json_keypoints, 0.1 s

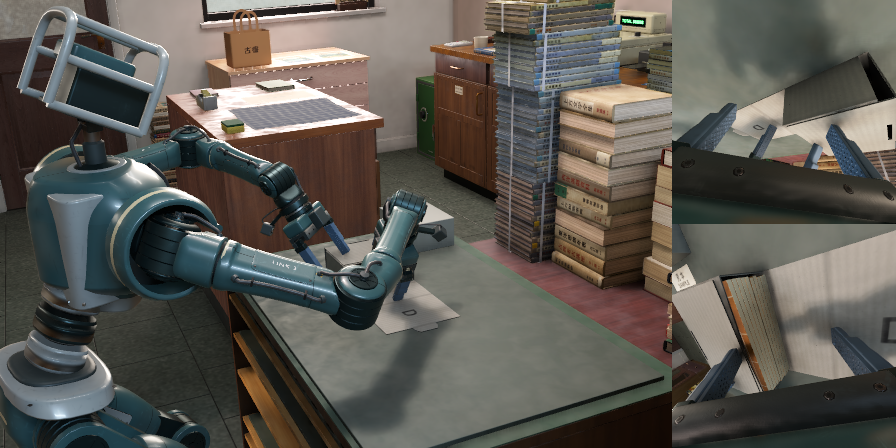R 555 -154 61, 13 50 -86, -21 -83 -51, 110. L 472 -74 90, 32 -43 -84, 87 49 8, 110. Base. Camera -401 -1331 726, 54 77 -34, 80 -59 -5
{"right": {"points": [539.8, -213.7, 164.3, 568.9, -100.1, 94.4, 542.0, -208.4, 28.0]}, "left": {"points": [433.3, -22.1, 191.2, 528.5, -41.5, 95.4, 416.1, -105.8, 84.9]}, "base": [0.0, 0.0, 0.000]}

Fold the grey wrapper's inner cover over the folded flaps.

{"right": {"points": [541.5, -209.8, 160.3, 570.2, -97.3, 88.6, 542.6, -206.6, 23.9]}, "left": {"points": [437.9, -19.4, 201.3, 513.6, -49.8, 102.5, 435.8, -94.7, 97.7]}, "base": [0.0, 0.1, 0.000]}
